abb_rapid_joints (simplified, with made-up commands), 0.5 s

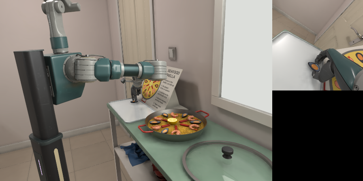R joints 81 32 -99 90 73 -40 15, 585 15 26, -1 0 -100, 65 76 0, 34, tips 15 22 124, 24 71 125, 6 71 126, -10 40 66, -22 39 59. Torso joints 702. Base. Camera -451 -848 475, 75 61 -27, 61 -79 -7
MoveAbsJ [80.8,32.5,-98.9,90.4,73.3,-40.1,14.7], v10, fine, tool0;
g_MoveTo 33.9;
Set_thumb [14.8,22.2,124.2];
Set_index [23.6,71.2,125.3];
Set_middle [6.1,71.0,125.5];
Set_ring [-9.9,40.2,66.0];
Set_little [-21.7,38.6,59.3];
Set_torso [701.7];
Set_base [0.0,0.0,0.0];

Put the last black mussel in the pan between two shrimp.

MoveAbsJ [79.7,32.2,-99.1,89.7,72.4,-39.1,14.6], v20, fine, tool0;
g_MoveTo 32.8;
Set_thumb [14.8,24.5,124.1];
Set_index [23.6,68.7,125.2];
Set_middle [6.1,68.8,125.4];
Set_ring [-9.9,40.3,66.0];
Set_little [-21.3,39.0,58.5];
Set_base [0.0,0.1,0.0];
